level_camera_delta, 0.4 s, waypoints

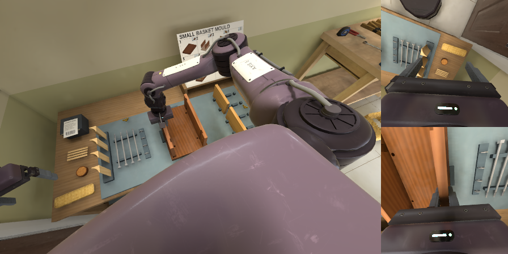R -140 671 377, 0 100 0, -93 0 -36, 18. L -493 488 44, 0 100 0, -80 0 -59, 110. Base. Head -36 61. Camera 822, 0 88 48, 100 0 0

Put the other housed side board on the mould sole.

R501506501499499500482 L500500500500500500500 B500500500
